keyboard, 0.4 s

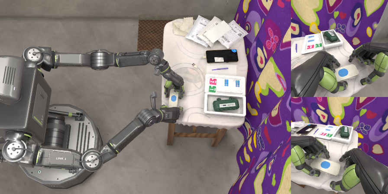R 77 1591 596, 7 83 55, 99 0 -13, 45, tips 15 6 124, 15 87 125, 6 44 74, -10 41 66, -21 39 60. L 87 1587 655, -8 82 -57, -99 1 15, 33, tips 15 -14 124, 14 -80 125, 6 -43 74, -10 -40 65, -22 -39 59. Camera 1610, -3 92 38, 100 3 0

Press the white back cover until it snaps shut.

R> x1 L> a3 r16 s4 i4 x25 thumb 0 -8 0 index 0 4 0
